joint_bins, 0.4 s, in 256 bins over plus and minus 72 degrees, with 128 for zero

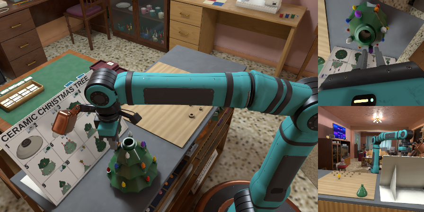R joints -20 -5 97 0 89 0, 568 189 194, 0 0 -100, -35 94 0, 22. Camera 227 590 812, 31 -67 -67, -91 -41 -1

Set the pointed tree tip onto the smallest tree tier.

135 131 115 128 138 123 51
